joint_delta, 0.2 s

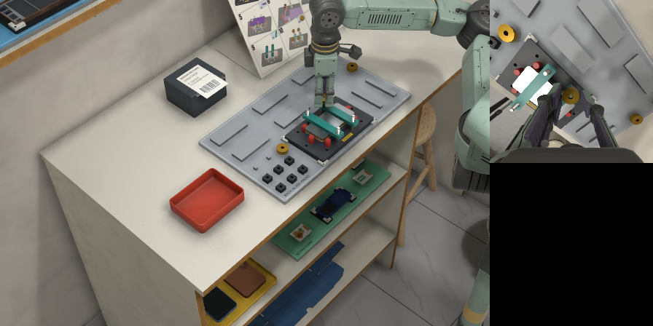R joints 62 103 -75 110 107 -99 7, 670 -37 932, 0 0 -100, 70 -71 0, 35. Torso joints 603. Base. Camera -127 984 2080, 50 -46 -73, -72 -69 -5

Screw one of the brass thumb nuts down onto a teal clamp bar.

R499498502502498499192500 B500500500
